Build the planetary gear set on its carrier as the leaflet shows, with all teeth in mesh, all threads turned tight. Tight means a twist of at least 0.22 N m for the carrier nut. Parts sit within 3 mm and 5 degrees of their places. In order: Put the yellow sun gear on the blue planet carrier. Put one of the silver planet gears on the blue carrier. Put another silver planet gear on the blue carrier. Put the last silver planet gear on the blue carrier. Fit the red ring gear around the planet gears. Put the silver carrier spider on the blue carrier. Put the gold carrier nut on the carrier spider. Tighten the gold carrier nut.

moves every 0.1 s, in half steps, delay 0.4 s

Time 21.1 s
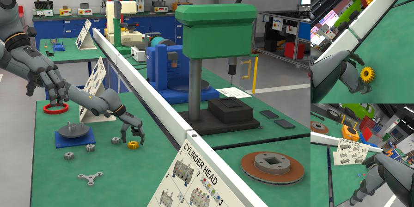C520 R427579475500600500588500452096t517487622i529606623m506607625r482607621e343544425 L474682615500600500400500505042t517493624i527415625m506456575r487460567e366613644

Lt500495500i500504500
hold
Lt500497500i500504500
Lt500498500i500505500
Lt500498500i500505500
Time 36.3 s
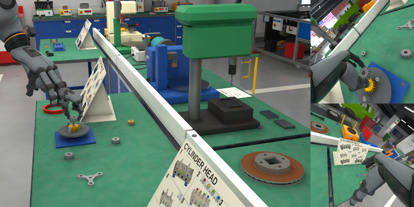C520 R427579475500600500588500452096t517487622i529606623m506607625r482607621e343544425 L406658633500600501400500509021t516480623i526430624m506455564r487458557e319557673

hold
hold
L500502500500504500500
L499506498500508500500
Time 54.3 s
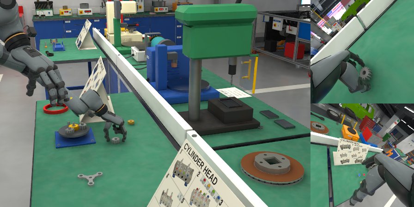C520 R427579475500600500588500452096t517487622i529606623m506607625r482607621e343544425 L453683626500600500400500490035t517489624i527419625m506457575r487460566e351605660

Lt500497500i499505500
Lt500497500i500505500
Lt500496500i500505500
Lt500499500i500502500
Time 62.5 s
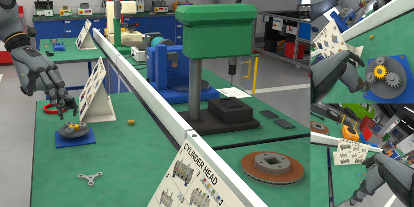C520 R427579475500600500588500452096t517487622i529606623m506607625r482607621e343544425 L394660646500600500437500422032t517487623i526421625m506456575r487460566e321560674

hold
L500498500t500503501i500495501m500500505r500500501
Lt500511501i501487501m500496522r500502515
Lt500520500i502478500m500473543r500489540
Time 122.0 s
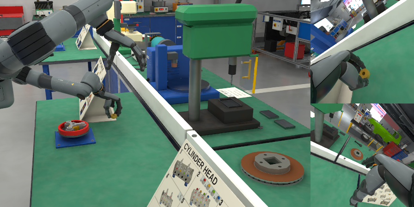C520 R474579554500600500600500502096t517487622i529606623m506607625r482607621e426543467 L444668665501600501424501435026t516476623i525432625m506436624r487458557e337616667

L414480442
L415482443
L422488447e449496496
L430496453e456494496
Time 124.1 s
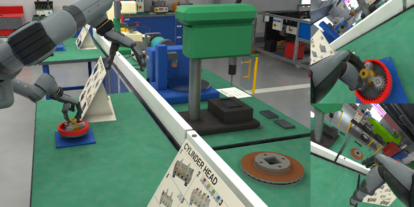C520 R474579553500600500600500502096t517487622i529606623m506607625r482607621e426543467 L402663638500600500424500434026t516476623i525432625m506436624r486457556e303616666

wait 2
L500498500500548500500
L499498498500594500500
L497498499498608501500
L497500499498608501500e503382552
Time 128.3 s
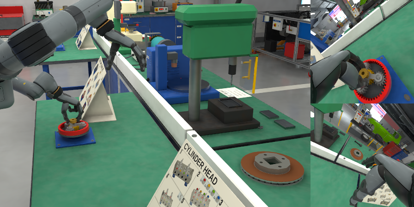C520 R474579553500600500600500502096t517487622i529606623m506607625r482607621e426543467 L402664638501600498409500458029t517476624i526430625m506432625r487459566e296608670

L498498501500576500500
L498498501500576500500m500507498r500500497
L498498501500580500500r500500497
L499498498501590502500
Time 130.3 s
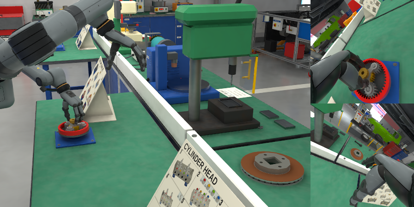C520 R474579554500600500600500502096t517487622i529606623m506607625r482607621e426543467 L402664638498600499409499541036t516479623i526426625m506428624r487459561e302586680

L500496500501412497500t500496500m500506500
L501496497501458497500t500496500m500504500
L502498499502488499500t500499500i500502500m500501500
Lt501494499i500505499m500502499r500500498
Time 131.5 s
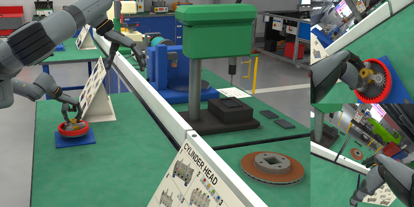C520 R474579553500600500600500502096t517487622i529606623m506607625r482607621e426543467 L402664638501600499411500455026t517475623i526430624m506434624r487459564e296613666

L501498497499576498500t502485496r500499497
L499498498499574498500
L499498498500574500500m500506498
L501500497501584502500r500499499
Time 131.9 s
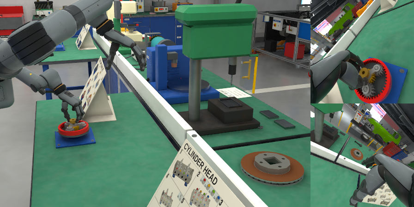C520 R474579554500600500600500502096t517487622i529606623m506607625r482607621e426543467 L402664638501600500405501530025t516474623i526430624m506434624r487459560e299590678

L500498496500596500500
L499498494500602500500t501493499i500504499m500503499
L499498494500606500500t501500500i500499500m500500499r500501501
L498498497500552500500t500501500m500499500
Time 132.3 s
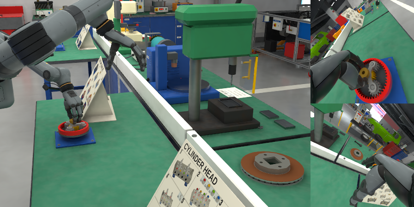C520 R474579553500600500600500502096t517487622i529606623m506607625r482607621e426543467 L403664638501600499436501577025t516473623i526430624m506435624r487458557e311579683

L496498498501462502500t500501500i500498500m500498500
L496500500499408503500t500501499i500497500m500497500e428470508
L494500501498398501500t501502500i500497500m500496500
L495500503499402498500i500499500
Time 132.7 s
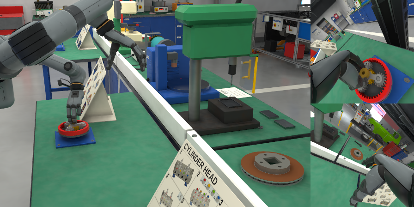C520 R474579554500600500600500502096t517487622i529606623m506607625r482607621e426543467 L403664637501600498507501600026t516475623i526430624m506434624r487458557e327586683

L500498500499412498500t500501500i500501500e433488493
L501498497497420499500e431530483
L500498496497420499500e431558474
L498500497499420498500t500501500m500498500r500501504
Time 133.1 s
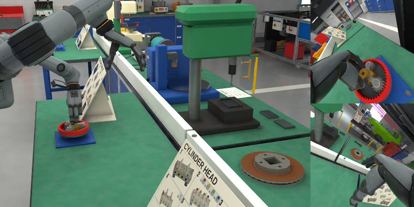C520 R474579553500600500600500502096t517487622i529606623m506607625r482607621e426544467 L402664638500600499459501591032t516477623i526427624m506431624r487459558e317581684

L499498498501418497500i500499500r500501505
L499498498499408498500t500502501m500498501r500501506
L502498499499396498500t501499501i500501500m500501501r500500506
L503498501502390499500t501495500i500504500m500504500
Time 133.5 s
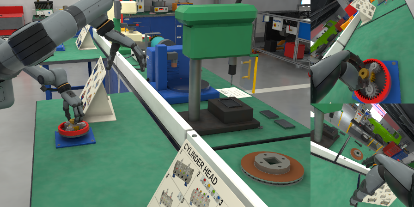C520 R474579553500600500600500502096t517487622i529606623m506607625r482607621e426544468 L402664638499600498413500549033t516478623i526428624m506429624r487459558e303586681

L502496503502398499500m500505500
L500498500502472499500t500495500i500504500m500505500
L502498499503556498500t500499500i500502500m500501500
L500500500502600499500t500494499m500501500r500500499e483388573
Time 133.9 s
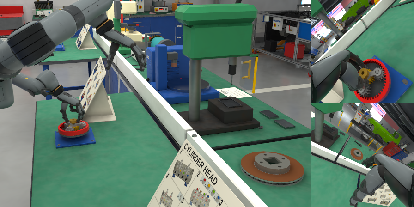C520 R474579554500600500600500502096t517487622i529606623m506607625r482607621e426544467 L402664638500600498400500492036t516479623i526427624m506427624r487460563e295606670

L500500500501610497500t501488497i500504499m500504498r500500497
L500498500498600497500t501483495i499507498m500507497
L502496499499588498500t501485496i499509498m500507497r500500497
L503496501501582497500t500485496i499510498m500508497r500500497
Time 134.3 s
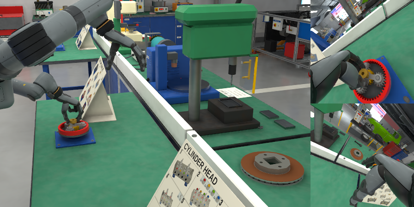C520 R474579553500600500600500502096t517487622i529606623m506607625r482607621e426543467 L402664638501600499407500462029t517476624i526431625m506432625r487460567e295614665

L503494501501578497500r500500497
L503494501499576498500m500508498r500500497
L503496501499582498500t501485496r500500497
L503496498499594498500
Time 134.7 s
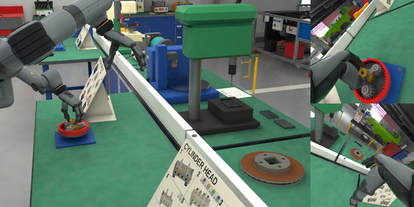C520 R474579554500600500600500502096t517487622i529606623m506607625r482607621e426543467 L402664638500600499407500536026t517473623i526430624m506432624r487460564e300590679

L503496498501604497500t500491498i500505499m500505498
L504496495501608497500t500498500i500501500m500501500r500500501
L504494495500576500500t500501500i500499500m500499500r500500502
L503496498499492503500t500501500i500498500m500498500
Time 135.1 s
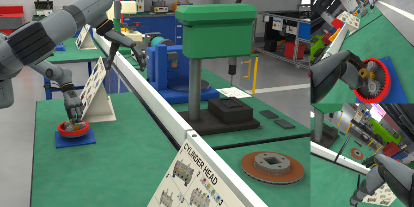C520 R474579553500600500600500502096t517487622i529606623m506607625r482607621e426543467 L402664638501600499444501583026t517473623i526431625m506432624r487460560e312581683

L500498500501422502500t500501500i500497500m500497500
L495500503500396500500i500497500m500496500
L495500503498396501500t500502500
L497498499497406499500t500501499
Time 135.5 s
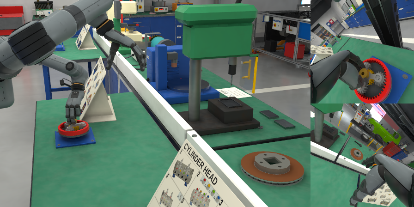C520 R474579554500600500600500502096t517487622i529606623m506607625r482607621e426543467 L403664637501600498511502599028t517476624i526430625m506433624r487460560e328587683

L500498496499416498500t500502500m500498500r500500501e430520484
L501498495499420498500r500500503e427558471
L500500496499418498500r500500504
L497498499499414498500t500501500r500500504
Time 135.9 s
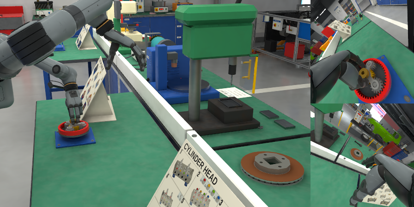C520 R474579553500600500600500502096t517487622i529606623m506607625r482607621e426543467 L403664638500600499454501589033t517477624i526427625m506429624r487460561e313582683

L498498501499404498500r500500503
L501500502500394500500t500498500i500503500m500502500r500500502
L503500501502390499500t500495500i499506500m500505500
L503498501502394499500
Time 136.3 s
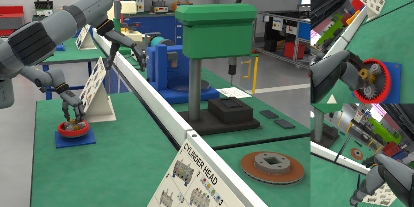C520 R474579553500600500600500502096t517487622i529606623m506607625r482607621e426543467 L402664638500600498407500536036t517479624i526427625m506427624r487460563e299591678

L500498500502430499500t500496500i500505500m500505500
L500498500t500498500i500502500m500501500
Lt501491498i500505499m500502499r500500498
Lt502487497i500506498m500504498r500500497
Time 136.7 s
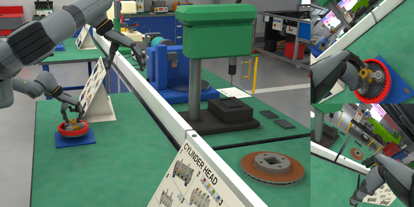C520 R474579554500600500600500502096t517487622i529606623m506607625r482607621e426543467 L402664638501600497404500471035t517479624i526428625m506428624r487460566e294615663

L500500500500504500500t501492498i500504499m500501499
L500500500500540500500t501492498i500505498m500501499r500500497e483458538
L500500500502584499500t501490498m500502500r500500497
L500500500502606499500t502489497i499507498m500503499
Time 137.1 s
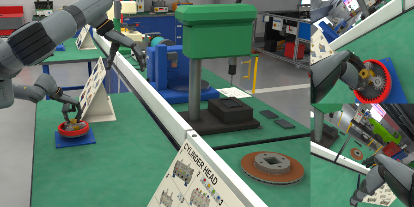C520 R474579553500600500600500502096t517487622i529606623m506607625r482607621e426543467 L402664638502600499424500435029t516477624i525431625m506432624r487460566e298625655

L499500498502610499500t502487497i499508498m500504499r500500497
L499498498501600497500t502486496i499509498m500505498
L499498498499590498500t501486497i499510498m500506498r500499497
L499498498499584498500
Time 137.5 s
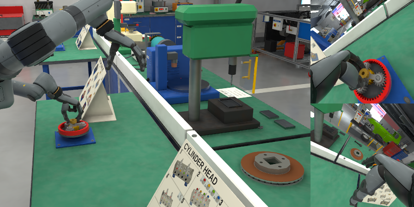C520 R474579553500600500600500502096t517487622i529606623m506607625r482607621e426544467 L402664638501600499408501462027t517475623i526431624m506432624r487460562e294616663

L500498500499580498500r500499498
L500498500502576499500
L500500500502582499500
L501500497502596499500r500499499
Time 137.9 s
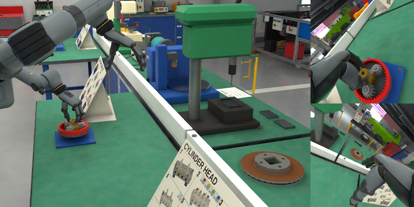C520 R474579554500600500600500502096t517487622i529606623m506607625r482607621e426544467 L402664638501600500404501529026t517474623i526431624m506432624r487460559e299592678

L501498497500606500500t501492498i500506499m500503499
L501498497501608502500t500499500i500501500m500501500r500500501
L501498497501568502500t500501500i500499500m500499500r500501501
L499498498501482502500t500501500i500498500m500498500
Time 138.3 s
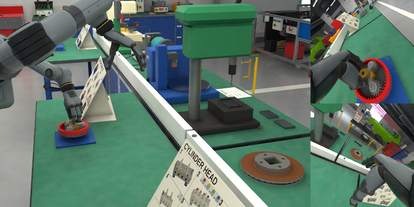C520 R474579553500600500600500502096t517487622i529606623m506607625r482607621e426544467 L403664638502600500438501579026t517474623i526431625m506433624r487458557e311583683

L496500500498416501500t500501500i500497500m500497500
L494500501498396501500t500502500i500497500m500496500e420466503
L495500503498396501500t500502500
L498500501497408499500m500498500r500501503e432488492
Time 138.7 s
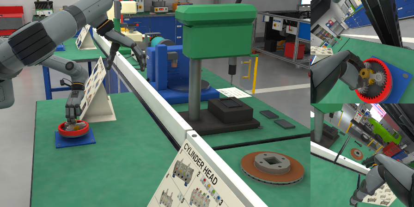C520 R474579554500600500600500502096t517487622i529606623m506607625r482607621e426544467 L403664637502600498510502599028t517476623i526430625m506433624r487458557e326589682

L500500496497416499500t500502500m500499500r500501504e431534478
L501498495497418499500e428566466
L498498497497414499500r500500504
L497498499499410498500r500500504
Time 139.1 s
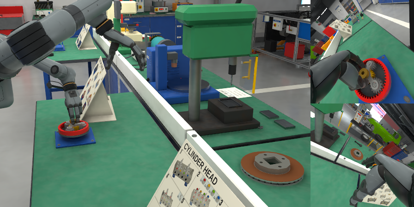C520 R474579554500600500600500503096t517487622i529606623m506607625r482607621e426543467 L402664638501600500453501588033t516478623i526427625m506429624r487459558e312583683

L500500500500400500500m500499501r500500504
L503500501500392500500t500497500i500504500m500502501r500500503
L504498502500388500500t500495500i499506499m500504500r500500502
L501498502500408500500i499506500m500505500
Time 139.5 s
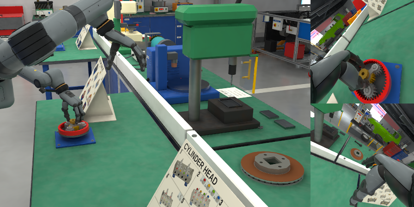C520 R474579553500600500600500502096t517487622i529606623m506607625r482607621e426543467 L402664638501600499406501534036t516480623i526427625m506427624r487460562e297594677

L500498500502488499500t500496500i500504500m500505500e503510493
L500498500503570498500t501496500i500501500m500501500
L498500501503604498500t502490498i500504499m500503499r500500498
L498500501501606497500t502484496i499508498m500506497r500500497
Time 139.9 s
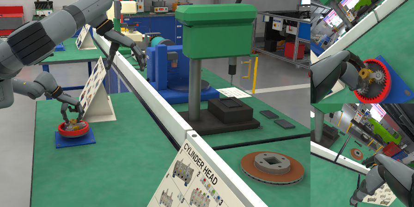C520 R474579553500600500600500502096t517487622i529606623m506607625r482607621e426543467 L402664638501600498409500457032t516477623i526429625m506429625r487460566e294619660

L500498500501600497500
L502496499501592497500t500484496i499511497m500509497r500500497
L501496502501586497500r500500497
L501498502502584499500
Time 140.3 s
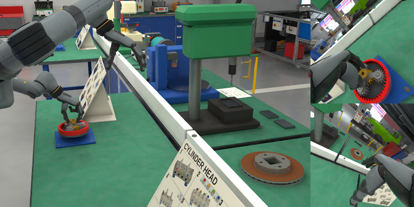C520 R474579553500600500600500502096t517487622i529606623m506607625r482607621e426543467 L402664638501600499401501486028t517475624i526431625m506432625r487460566e293610666

L502498503502584499500r500500497
L503498501502594499500
L503496498500602500500t501488497i499508498m500506498
L503496498500608500500t500495499i500503499m500502499r500500501
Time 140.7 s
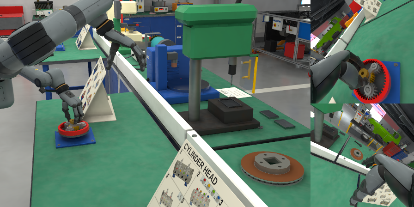C520 R474579553500600500600500502096t517487622i529606623m506607625r482607621e426543467 L402664638502600500416502555026t516474623i525432625m506432624r487460562e302588680

L503496498500600500500t500501500i500499500m500499500
L503496498500526500500i500498500
L501498497500442500500t500501500i500498500m500498500
L496500500498402501500t500501500i500498500m500497500
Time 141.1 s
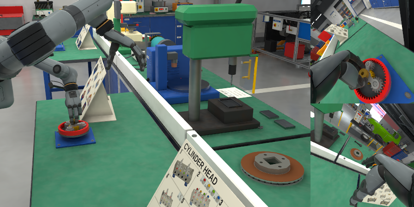C520 R474579553500600500600500502096t517487622i529606623m506607625r482607621e426543467 L402664637502600500462501593026t516474623i525432625m506432624r487460560e317587683

L492500502498396501500t500503500i500497500m500496500
L497500502498402501500i500498500
L501500497496412500500r500500501e430512484
L501498495497416499500e427556467
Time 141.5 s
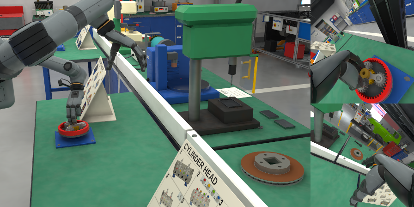C520 R475579553500600500600500502096t517487622i529606623m506607625r482607621e426543467 L403664637502600499490501599030t516477624i526429625m506431624r487460561e321589682

L500498496497414499500r500500502
L499500498499412498500m500499500r500500503
L498500501500404500500r500500504
L501500502500394500500t501498500i500501500m500501500r500500504
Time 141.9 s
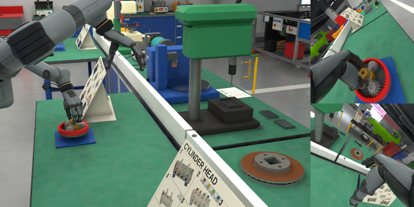C520 R474579554500600500600500502096t517487622i529606623m506607625r482607621e426543467 L402664638501600499426501567036t516479624i526427625m506427624r487460561e305586681

L502500503500390500500t501494500i500505500m500505500
L502498503501390502500
L500498500501422502500t500495500i500505500m500505500
L500498500502466499500t500496499i500501500m500501500
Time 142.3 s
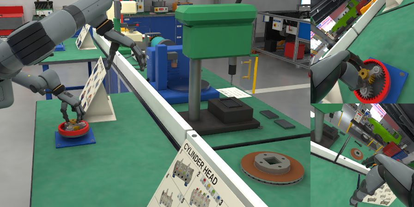C520 R474579553500600500600500502096t517487622i529606623m506607625r482607621e426543467 L402664638501600498401501515037t516479624i526427625m506427624r487460563e293605670

Lt501490498i500504499m500503499r500500498
Lt502483496i500507498m500505498r500500497
Lt502483496
L501502502501532502500t502482495i499509498m500506498r500500497
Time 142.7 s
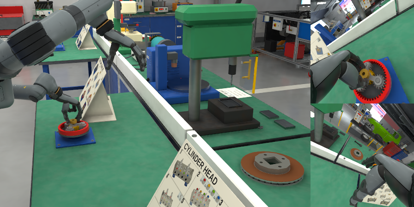C520 R474579553500600500600500502096t517487622i529606623m506607625r482607621e426543467 L402664638502600498422500437029t516476624i526430625m506431624r487460567e296627651

L500502500503578501500m500506498r500500497e467426571
L500502500502604499500
L501502497501610497500i499510498r500500497
L501502497501604497500t503484496
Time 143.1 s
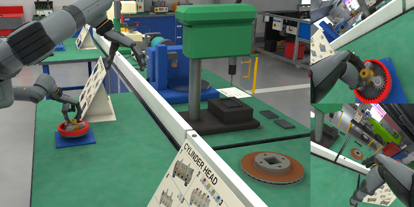C520 R474579553500600500600500502096t517487622i529606623m506607625r482607621e426543467 L402664638502600498424501435026t516474624i526431625m506433624r487460564e296628650

L501502497499594498500
L499502498500588500500m500507498r500499497
L499502498502584499500
L499502498502582499500
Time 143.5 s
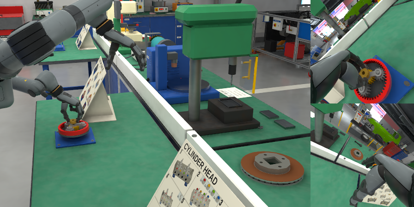C520 R474579554500600500600500502096t517487622i529606623m506607625r482607621e426543467 L402664638501600500400501498026t516474623i526431625m506433624r487460561e292608667

L499502498500590500500
L499502498500602500500t503485496i499509498m500506498r500499499
L500502496500610500500t501493498i500504499m500503499r500499500
L500502496500610500500t499500500i500499500m500500499r500500501
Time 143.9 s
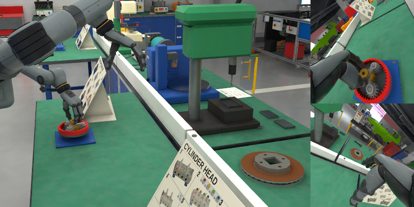C520 R474579553500600500600500502096t517487622i529606623m506607625r482607621e426543467 L402664638502600500417502556026t516474623i526431625m506433624r487459558e303588680

L498500497500552500500t500501500m500499500r500501501
L497500499501462502500t500501500i500498500m500498500r500501500
L496500500499406503500t500501500i500497500m500497501
L494500501498390501500t500502500i500496500m500496500
